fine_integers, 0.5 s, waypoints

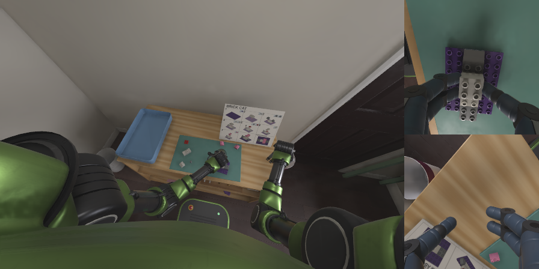R 520 -379 145, 0 0 -100, -77 64 0, 42, tips 0 -30 145, 12 29 146, -12 29 146. L 445 -39 56, -3 1 -100, 99 -15 -3, 25, tips 0 21 144, 12 -22 146, -12 -22 146. Base. Camera 99 12 985, 51 10 -85, 19 -98 0
52007,-37893,14522,13353,-28419,-24,4163,0,-3006,14526,1152,2850,14642,-1151,2883,14637,44467,-3909,5582,-23545,-20328,272,2546,0,2078,14429,1151,-2179,14629,-1152,-2177,14598,0,0,0

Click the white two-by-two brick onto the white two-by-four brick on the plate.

52050,-37911,14485,13352,-28418,-29,4144,0,-2996,14505,1152,2798,14634,-1152,2867,14633,44483,-3873,4366,-23459,-20259,422,1041,0,57,13644,1152,-317,13984,-1151,-422,13976,13,-2,0
